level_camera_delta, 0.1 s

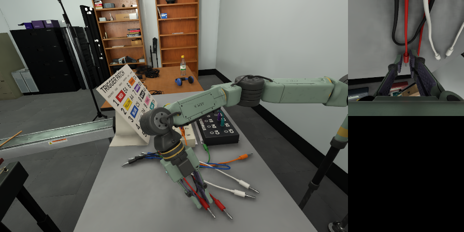R 48 423 282, 43 85 -29, 84 -26 48, 18. Base. Camera 447, -3 49 87, 100 6 0

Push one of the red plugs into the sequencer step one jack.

R500500500500500500482 B500500500
